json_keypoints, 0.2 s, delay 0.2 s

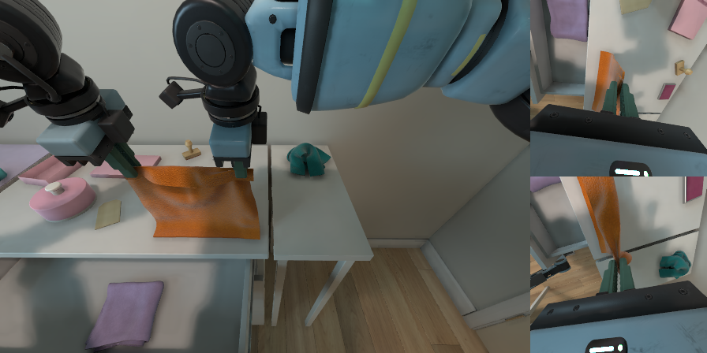R 494 43 1016, 21 1 -98, 98 -2 21, 7. L 494 244 1018, 21 1 -98, 98 0 21, 8. Base. Head 0 42. Camera 221 0 1243, 74 0 -67, 0 -100 0
{"right": {"points": [468.3, 41.6, 1133.2, 480.9, 43.0, 1013.1, 506.9, 42.6, 1018.8]}, "left": {"points": [468.4, 243.3, 1135.5, 507.3, 244.0, 1021.1, 480.3, 243.9, 1015.2]}, "base": [0.0, 0.0, 0.000], "head": [-0.001, 0.734]}

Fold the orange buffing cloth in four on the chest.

{"right": {"points": [494.6, 41.6, 1106.0, 513.4, 42.9, 986.7, 539.9, 42.5, 994.0]}, "left": {"points": [494.4, 243.3, 1107.7, 539.9, 244.0, 995.8, 513.0, 243.9, 988.4]}, "base": [0.0, 0.1, 0.000]}
